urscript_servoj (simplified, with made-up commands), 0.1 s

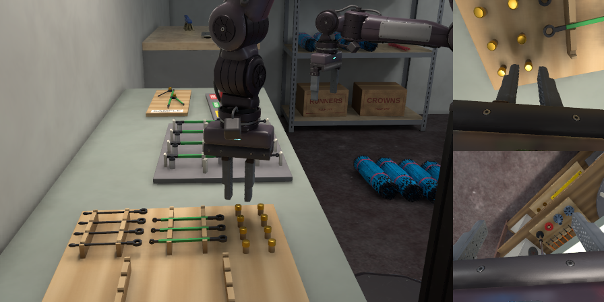R joints -17 5 -15 114 1 -97 14, 351 -148 81, 0 0 -100, 0 100 0, 110. L joints 46 106 -109 105 -27 -3 21, 154 536 59, 0 0 -100, 90 43 0, 24. Torso joints 818. Base. Camera -298 1130 412, 59 -73 -35, -78 -63 0
right: servoj([-0.2888, 0.0809, -0.2574, 1.9919, 0.0224, -1.6927, 0.2473])
right: rq_move(0)
left: servoj([0.8064, 1.8425, -1.9060, 1.8341, -0.4761, -0.0503, 0.3698])
left: rq_move(200)
set_torso([0.818])
set_base([0.000, 0.000, 0.0000])

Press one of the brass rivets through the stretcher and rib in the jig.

left: servoj([0.8006, 1.8165, -1.9197, 1.8137, -0.4556, -0.0513, 0.3758])
set_base([0.000, 0.000, 0.0001])
